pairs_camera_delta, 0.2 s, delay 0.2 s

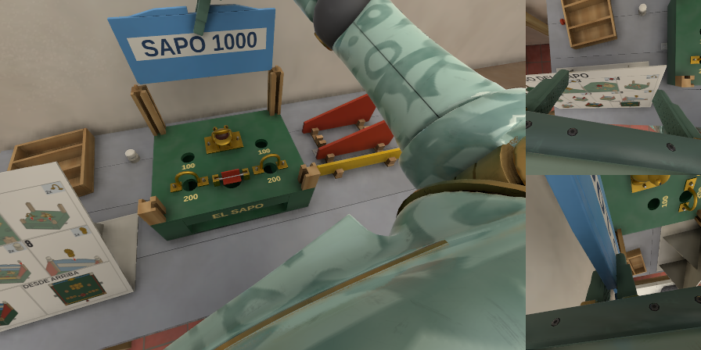R -143 -331 476, -41 62 67, 25 78 -57, 9. L -431 -54 207, -23 22 95, 97 14 21, 110. Base. Head -34 54. Camera 568, 0 -58 -81

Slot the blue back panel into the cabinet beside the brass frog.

R: position x=+2 y=+6 z=+7 rotation rx=-0.2 ry=-0.3 rz=+0.2 grip=-9 | L: position x=+0 y=+0 z=+0 | base forward=+0 left=+0 turn_left=+0.0 | head pan=+0.1 tilt=+0.0
